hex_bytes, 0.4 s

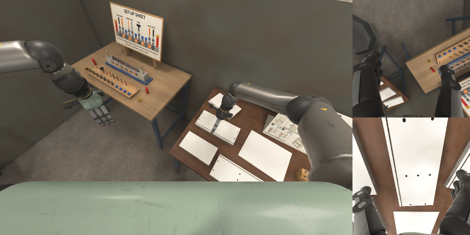R 293 763 449, 2 100 1, 54 -2 84, 126, tips 0 -94 132, 23 93 134, 0 93 134, -23 93 134. L -351 502 368, -7 97 23, -43 -24 87, 126, tips 0 76 145, 23 -74 147, 0 -74 147, -23 -74 147. Base. Head 0 57. Camera 854, 1 85 53, 100 -1 0

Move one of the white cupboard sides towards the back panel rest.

7BB7FD7FF7FF8118000008008008008008008008008008008008008007D17C47C77F18088030008008008008008008008008008008008008007F57EF7FC800800
